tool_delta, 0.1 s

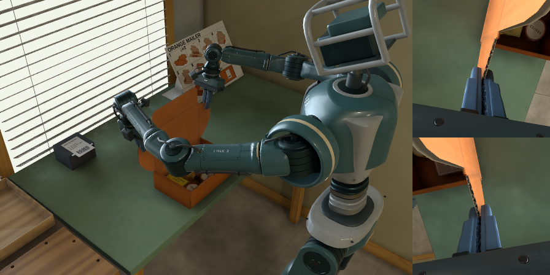R 0 950 1488, -13 98 -17, -78 0 62, 2. L -217 949 1223, 15 97 17, 78 -1 -63, 2. Base. Camera 1165, 0 60 80, 100 0 0

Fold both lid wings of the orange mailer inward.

R502489501493501520498 L502510500507500479498 B500500500
